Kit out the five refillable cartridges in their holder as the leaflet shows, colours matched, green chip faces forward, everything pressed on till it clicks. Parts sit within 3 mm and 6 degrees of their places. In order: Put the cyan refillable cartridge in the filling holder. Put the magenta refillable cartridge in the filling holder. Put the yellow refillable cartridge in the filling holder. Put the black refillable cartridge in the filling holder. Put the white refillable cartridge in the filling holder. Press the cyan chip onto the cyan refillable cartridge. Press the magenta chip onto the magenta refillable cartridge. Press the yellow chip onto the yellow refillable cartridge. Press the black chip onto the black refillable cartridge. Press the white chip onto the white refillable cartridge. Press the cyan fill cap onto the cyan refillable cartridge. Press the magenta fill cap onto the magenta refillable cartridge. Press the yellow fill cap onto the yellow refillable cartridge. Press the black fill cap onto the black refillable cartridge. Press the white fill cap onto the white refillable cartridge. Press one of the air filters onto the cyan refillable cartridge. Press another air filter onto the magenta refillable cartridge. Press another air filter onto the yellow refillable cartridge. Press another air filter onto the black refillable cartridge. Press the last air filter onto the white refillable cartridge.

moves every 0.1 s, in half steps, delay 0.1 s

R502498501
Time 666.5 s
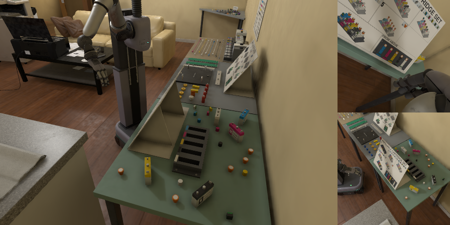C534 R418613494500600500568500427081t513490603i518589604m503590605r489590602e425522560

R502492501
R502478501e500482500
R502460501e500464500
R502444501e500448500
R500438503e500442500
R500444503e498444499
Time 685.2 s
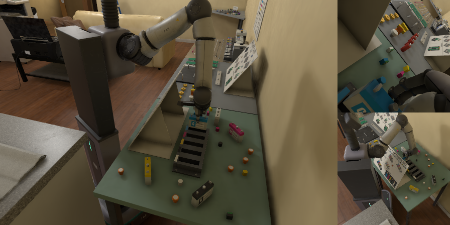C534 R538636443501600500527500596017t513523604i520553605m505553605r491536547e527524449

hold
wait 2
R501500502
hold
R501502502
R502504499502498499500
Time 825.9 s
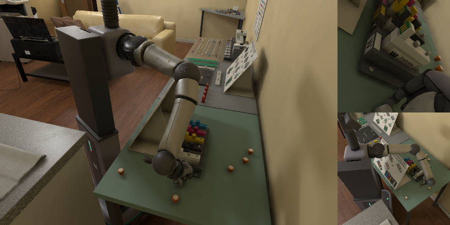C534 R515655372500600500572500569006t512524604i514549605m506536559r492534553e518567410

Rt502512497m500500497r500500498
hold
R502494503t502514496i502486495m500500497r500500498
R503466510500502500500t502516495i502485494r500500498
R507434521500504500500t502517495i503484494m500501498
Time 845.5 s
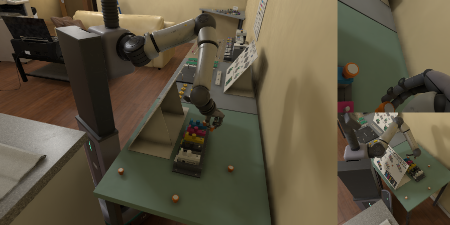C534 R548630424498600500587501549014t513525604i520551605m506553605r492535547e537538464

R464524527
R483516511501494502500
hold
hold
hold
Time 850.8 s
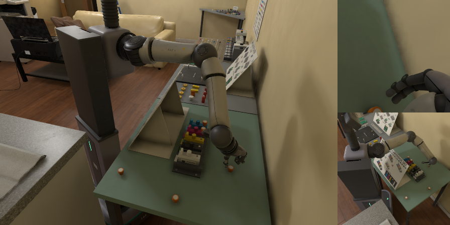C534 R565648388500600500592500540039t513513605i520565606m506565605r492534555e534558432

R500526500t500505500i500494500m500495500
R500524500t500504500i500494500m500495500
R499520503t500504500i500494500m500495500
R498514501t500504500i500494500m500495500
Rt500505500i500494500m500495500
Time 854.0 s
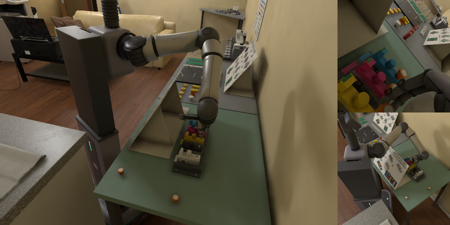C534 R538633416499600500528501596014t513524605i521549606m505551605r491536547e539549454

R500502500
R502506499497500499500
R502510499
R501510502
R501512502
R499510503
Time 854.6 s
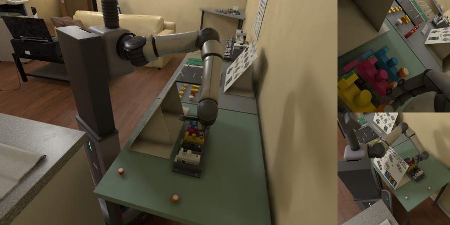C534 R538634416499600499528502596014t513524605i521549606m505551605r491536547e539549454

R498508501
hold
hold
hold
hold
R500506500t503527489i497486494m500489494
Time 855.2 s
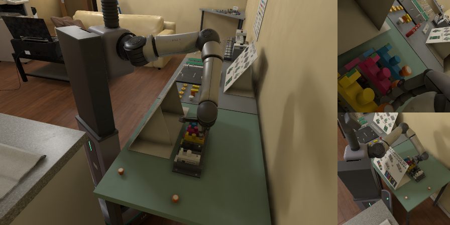C534 R538636416499600498528502596014t513524605i521549606m505551605r491536547e539550453

R501512502t503528489i497485494m500488494
R501516502
R500518500
R500518500
hold
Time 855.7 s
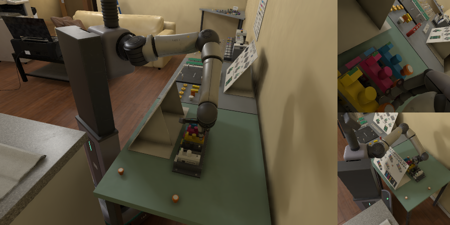C534 R538637416499600498528502596012t513524605i522547605m505551605r491536547e539551452

hold
hold
R503504501t502521492i496491496m499491496
R503498501t501507498i498497499m500497499
R503496501t500499500i500501500m500501500
R501494502t500498500i501501500m501502500
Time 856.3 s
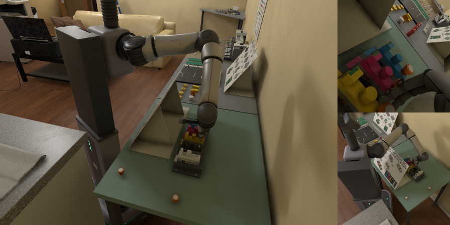C534 R538638416499600498528502596013t512524604i522548605m505551604r491536547e539551452

R500492500t500497500i501502500m500503500
R498486501t500496500i500504500m500504500
R493464499t500490500i499514499m500512500r500499504
R482446496500498500500i499516500r501498505
R446448482500490500500t500494500i499512500m500508501r501498506
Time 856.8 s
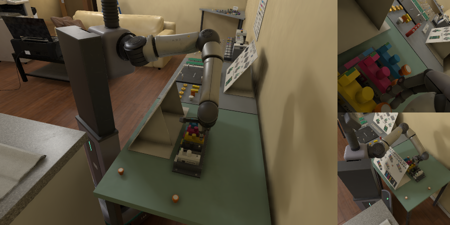C534 R538635416499600498528502596026t512518605i523554605m505558605r491536548e539550453

R405466465500482500500i498505500r500499505
R370490451503476501500e493518438
R352510443503472501500r500500502e487530414
R343520439503472501500
R340524438500470500500
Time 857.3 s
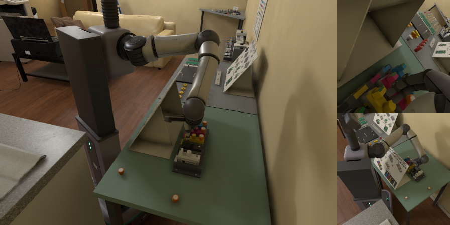C534 R521630408499600499517501599041t512512605i520566605m505566606r491534555e538551447

R339524441500470500500
R339526441500470500500
R339526441501470502500
R338526439501470502500
R340530438500470500500
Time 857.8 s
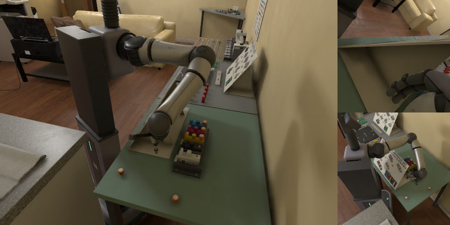C534 R489635396500600500496500600041t512512605i520566605m505566606r492534555e531559426

R346536441500472500500
R374548453500476500500
R408558466500482500500
R446546482
R476528493
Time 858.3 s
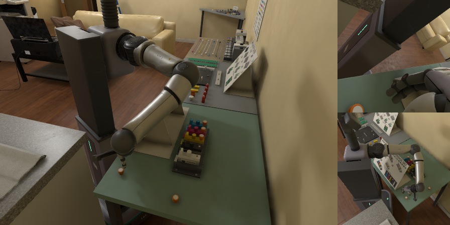C534 R460644385500600501479499598041t512512605i520566605m505566606r492534555e515567408

hold
hold
R501500502498500501500
hold
R502500503t500505500i500496500m500495500
R504508503i500495500
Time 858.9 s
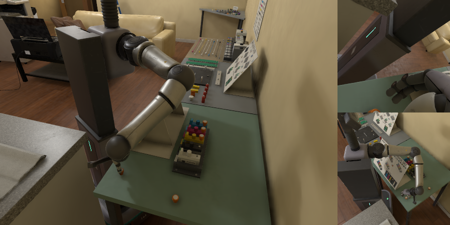C534 R457647383500600501476499597041t512512605i520566605m505566606r492534555e512568406

R504516500t500505500i500495500m500494500
R504524500t500505500i500495500m500494500
R504528500498500501500t500505500i500495500m500494500
R503526501t500504500i500495500m500494500
R501520502t500505500i500495500m500494500
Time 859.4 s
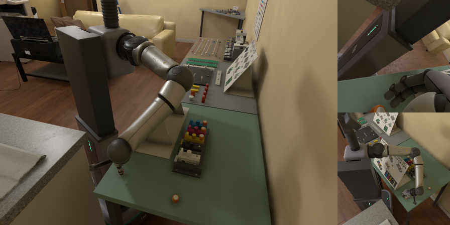C534 R458651383500600500476500597026t512519605i520558605m505557606r492534555e511569405

R499514503t500505500i500495500m500494500
R499506503t500505500i500495500m500494500
Rt500500499i500495500m500499500
Rt500500499i500495500m500500499
Rt501507498i499498499m500496498
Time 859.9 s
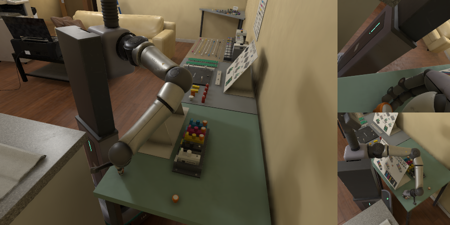C534 R458653383499600500476500597017t512522605i520552606m505551606r492534555e510569404

Rt501516496i499496498m500492497r500501498
Rt502518496i499495498m500491497r500500497
Ri499494498
Rr500500498
Rt501518494i498492497m499490495r500500498
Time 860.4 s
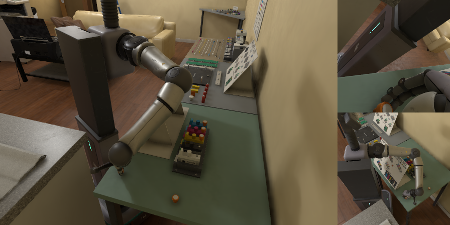C534 R458654383500600500477500597014t513524605i521551605m506551606r492534552e510569404

Rt501519494m499489495r500500498
Rt501520493i498491497r500500498
R502494503r500500498
R505470504r500501498
R515440506500504500500r500501498
R550424516500516500500
R590422526500530500500
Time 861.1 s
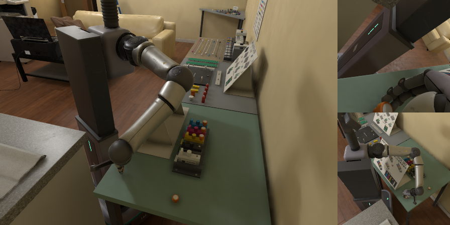C534 R458651383499600500477500597014t513524604i520551605m506551606r492534549e512568406

R625434536500542500500t502520493r500501499
R647444542500548500500
R656452546502550499500e563462577
R660456546502552499500e557458578
R661458548501554497500e552458581
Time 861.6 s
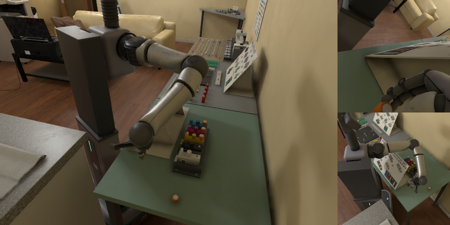C534 R482637389499600499503501600014t513525604i520551605m506551606r492536547e526563419

R662456545501554497500
R660456546502554499500
R660460546502554499500
R656470546502552499500
R644484541502548499500
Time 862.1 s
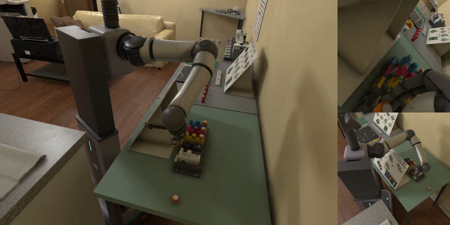C534 R514629398499600500539501592014t513525604i520551605m506551606r492536547e536555436

R605514533502536499500
R563538520
R531540510499512498500
hold
R504510503499502498500
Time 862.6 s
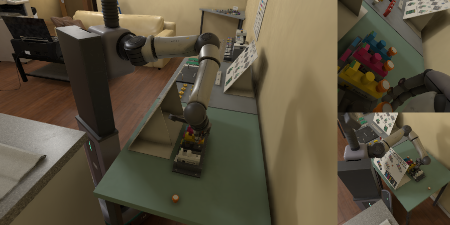C534 R534632404499600501559500581014t513525604i520551605m506551606r492536547e538552444

hold
hold
R498498501
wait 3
R498498501
hold
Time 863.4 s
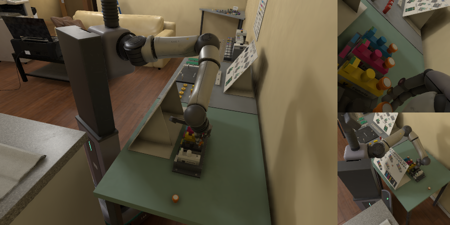C534 R535633404500600501559500581014t513525604i520551605m506551606r492536547e538552444

R498498501
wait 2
R500502500
R502506499499500498500
R502510499t501520493i498490496
R500510500
R500512500
R499512503497500499500
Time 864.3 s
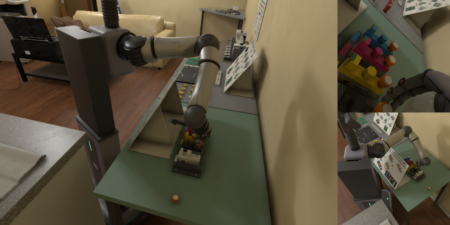C534 R535634403500600500559500581014t513524604i520551605m506551606r492536547e538552443

hold
hold
R498500501500500500500
hold
hold
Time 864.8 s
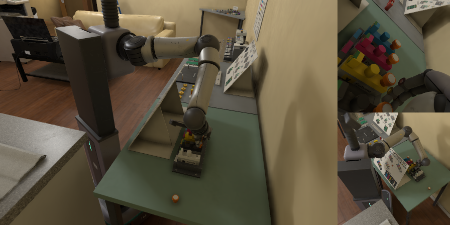C534 R535636403501600499559500581014t513524604i520551605m506551606r492536547e538553443

hold
R501504502t502523491i498489496m499487494
R501512502t502526490i498488495m499486493
R503518501
R502518499
R500518500
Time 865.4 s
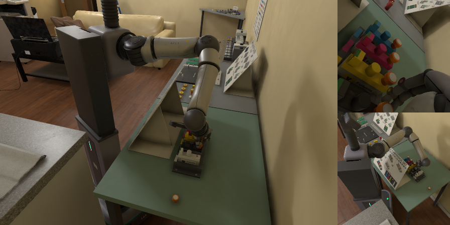C534 R535637403501600500559500581013t512525604i521550605m506550605r492536547e538553442

hold
hold
Rt503527489
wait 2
R502504499t501514496i498494498m499493497
R502496499t500499500i500499500m500499500
R502494499t500498500i500501500m500501500
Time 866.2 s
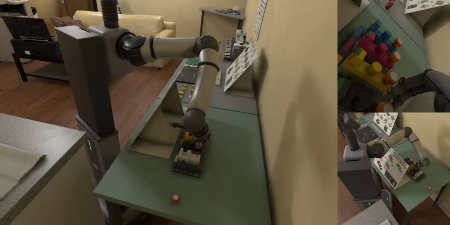C534 R535637403501600500559500581014t512524604i521551605m505551605r492536547e538554442

R501494502t500497500i500502500m500502500
R499492503t500497500i500504500m500504500
R498486501t500493500i500508500m500510500r500499502
R497466499t500490500i500513500m500513500r500499504
R492448490500504500500t500493500i499510500r500498505e498482505
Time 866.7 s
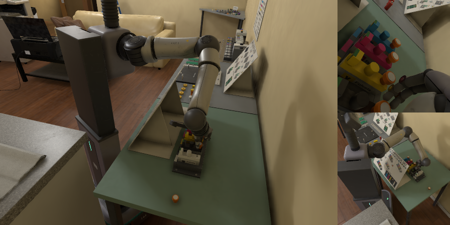C534 R535636403500600500559500581028t513518605i521558605m505558605r492535548e538553443

R475454459500514500500r500499505
R455472422500526500500r500499504
R438502388500534500500r500500503
R428522371500540500500
R423534364500542500500
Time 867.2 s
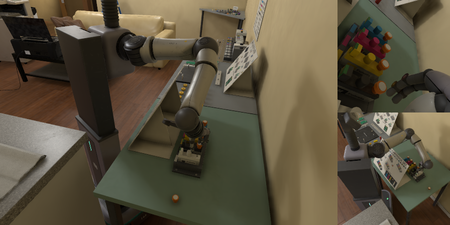C534 R530630393500600500568500573041t513512605i520566605m505566605r492534554e535553436

R422540363500544500500
R420544364500544500500
R423552369500544500500
R439560394497536499500
R457564426497526499500
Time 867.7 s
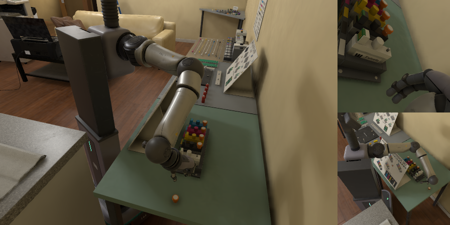C534 R513640362500600501588500548041t513512605i520566605m505566605r492534555e520564412

R476550461
hold
hold
hold
hold
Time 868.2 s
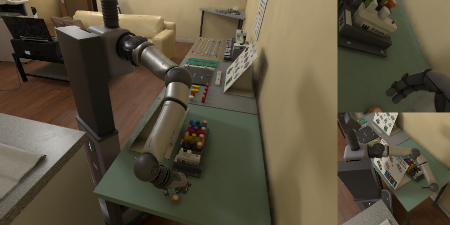C534 R509647355500600500592500540041t513512605i520566605m505566605r492534555e510569404

hold
hold
hold
R502498503
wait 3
R504508503t500505500i500496500m500496500
R504516503i500495500m500495500
R503524501t500505500m500495500
R503526501t500505500i500496500m500495500
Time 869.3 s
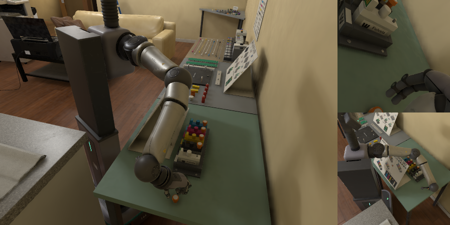C534 R510649355500600500592500540035t513515605i520563605m505563605r492534555e510570404

R503526501t500504500i500496500m500495500
R501522502t500504500i500496500m500495500
Rt500504500i500496500m500495500
Rt500505500i500496500m500495500
Rt500505500i500496501m500495500
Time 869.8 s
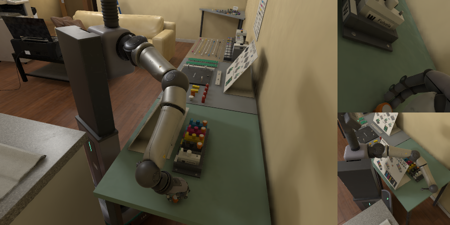C534 R510653355500600500592500540022t513521605i520557605m505556605r492534555e507572403

Rt500505500i500496501m500495500
Rt500499500i500495500m500500499
Ri500495499m500500499
Rt500510497i499496498m500495498
Rt501518495i499495498m500492498r500500498
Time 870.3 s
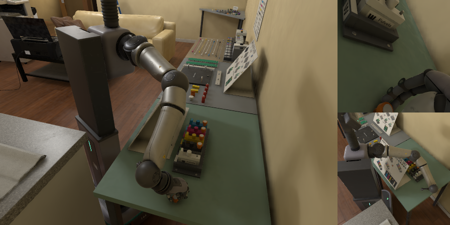C534 R510654355500600500592500540018t513522605i520551606m505553605r492534555e507572403

Rt501514497i499497499m500495499
Rt502514497i499495499m499494498r500500497
Rt502515496i499493498m499492497
Rt502516495m499491496r500500498
R502494503r500500498
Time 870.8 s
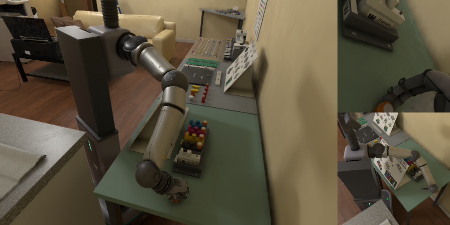C534 R510654355500600500592500540015t513525605i520552606m505552606r492534552e507572403

R507468512r500500498
R515438526500496500500t501515495r500500498
R533418559498492501500
R550412591498488501500r500501498
R565416617499484503500t501517494i498491497m500491496e603438603
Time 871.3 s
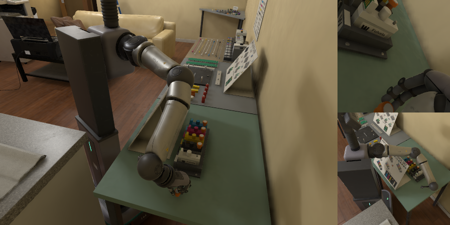C534 R512646358500600500591500542014t513525605i521552606m504552605r492534549e514568407

R572422629499482503500t501519494m500490496e594438612
R575430635501482502500t501521493i498490497m500489495r500501499e580434620
R570444630501482502500
R555474604501486502500
R539506574501490502500i497490496r500501499
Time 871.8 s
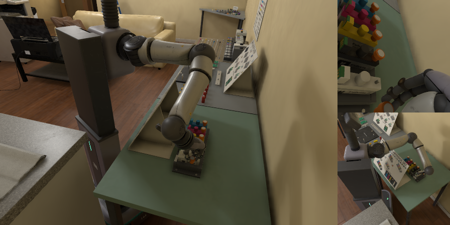C534 R526632382499600498586502552014t513526605i521552606m505552605r492535547e532555429

R521518541
Rt501514495i498493497m500491496
R502504508
hold
Rt500515495i499493498
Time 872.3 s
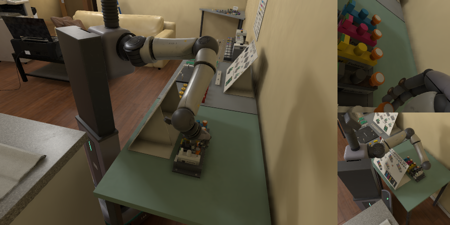C534 R531633391498600499583502555014t513525605i520552605m505552605r492536546e535552436

hold
hold
R500502500501500497500
R502506499502500495500
R502510499
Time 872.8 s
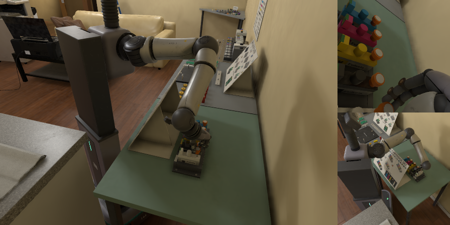C534 R531633391498600499583502555014t513525604i520552605m505552605r492536546e535552436

R500512500
R501512502
R499512503
R499508503
hold
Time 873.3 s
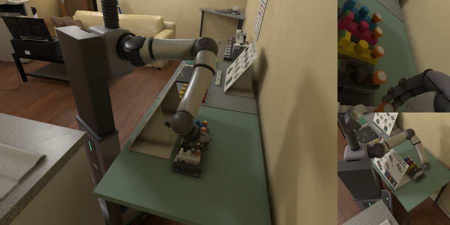C534 R531635391500600500583500555014t513525604i520552605m505551605r492536546e535553434

hold
hold
hold
R500506500t501519494i499491497m500490495
R500512500t501520493m500489495
R500518500
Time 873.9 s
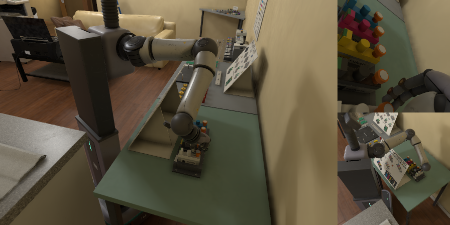C534 R531636391500600500583500555014t513525604i520552605m505551605r492536546e534554434

R501518502
R503518501t501522492i498490497m500488495
Rt502525490i497489496m500487494
Rt502527489i497488496m500486494
Rt503528489i497487495m499488495
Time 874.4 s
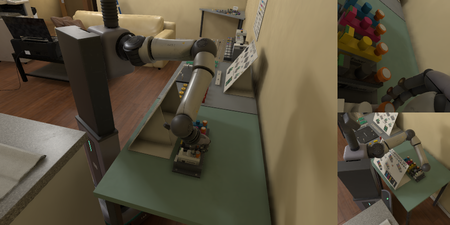C534 R531638391501600499583500555013t513525604i520551605m505551604r492536546e534554433

hold
hold
R503504501t501515496i499493498m500494498
R503498501t501500500i500501500m501500500
R503496501t500498500i500502500m501501500
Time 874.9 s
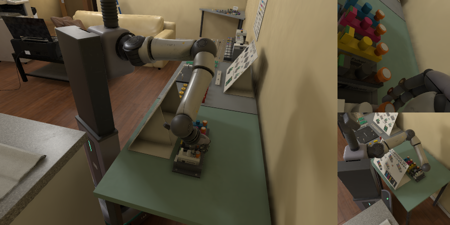C534 R531638391500600499583500555014t512524605i520551605m504551605r492536546e534554433

R503494501t500498500i500503500m501503500
R501492502t500497500i500504500m501504500
R499484503t500493499i500508500m501509500r500499502
R499462503t500486499i500515500m500516500r500499504
R504436500t500484500i500518500m500519501r500499504
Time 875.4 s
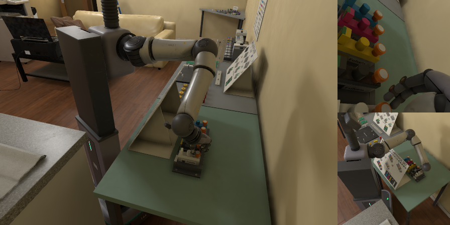C534 R532636391500600500583500555028t513518604i520559605m505558605r492536547e534554434

R517404498r500499505
R531382494r500499504
R536382494r500499504e504466532
R534396495i500501500e497458520
R521430497e493462508
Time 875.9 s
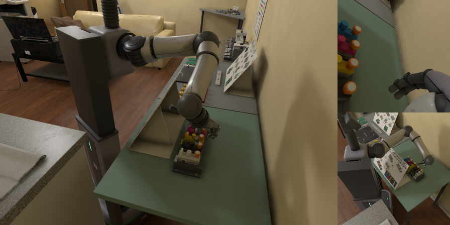C534 R536619390500600499583500555058t513504605i520574605m505575606r492534554e536550440

R511462499r500500501
hold
hold
hold
hold
hold
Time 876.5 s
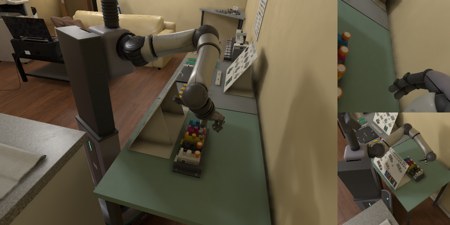C534 R539610389500600500583500555059t513503605i520575605m505575606r492534555e535545442

hold
R498500501501500502500
hold
hold
R499498503
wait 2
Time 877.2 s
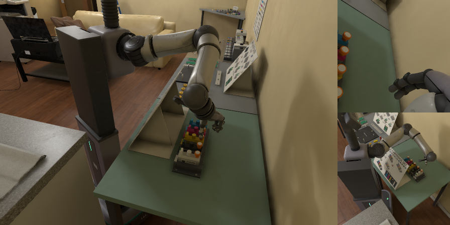C534 R538611389500600500583500555059t513503605i520575605m505575606r492534555e535545442

hold
hold
hold
hold
